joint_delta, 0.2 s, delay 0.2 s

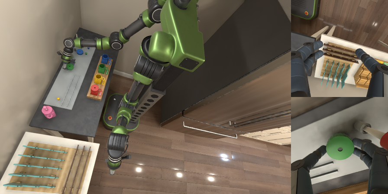R joints -12 27 52 37 -65 104, 615 -49 880, -1 -5 -100, -24 -97 5, 52, tips 0 -35 145, 12 35 147, -12 35 146. L joints 81 5 129 -14 -96 -165, 118 632 1151, 0 0 -100, -22 97 0, 70, tips 0 44 146, 12 -43 147, -12 -43 147. Torso joints 788. Base. Camera 213 655 2012, -24 -46 -85, -94 -13 33

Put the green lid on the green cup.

R503383825481292565485t500509498i500492499m500492499 L500500500500500500501t500500500i500500500m500500500 B500500500
